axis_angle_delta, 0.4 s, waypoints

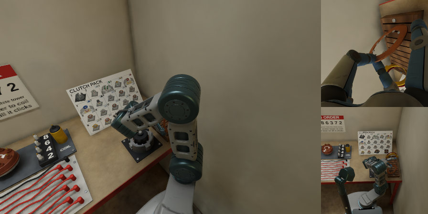R 404 -283 1043, 11 -79 -60, 89 35 -28, 0, tips 0 -8 156, 102 0 154, 0 7 157, -98 0 156. Base. Camera 3 106 1564, 57 -51 -64, -66 -75 0

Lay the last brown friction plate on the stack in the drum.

position: 0.1 5.1 -1.5; rotation: -0.42 0.65 0.64 18.2; thumb: 0.0 3.1 -2.5; index: -0.1 0.0 0.1; middle: 0.0 -4.5 -4.7; ring: 0.0 0.0 0.0
base: 0.0 0.0 0.0
